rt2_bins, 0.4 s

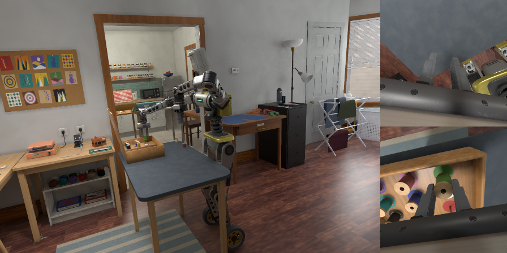R 488 -439 918, 0 0 -100, -100 -8 0, 29. L 326 145 1121, 0 0 -100, -68 -74 0, 26. Base. Camera 817 1611 1416, -35 -91 -21, -93 37 -7

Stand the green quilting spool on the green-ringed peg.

0 129 127 121 128 128 128 209 128 128 128 128 128 128 196 128 128 128
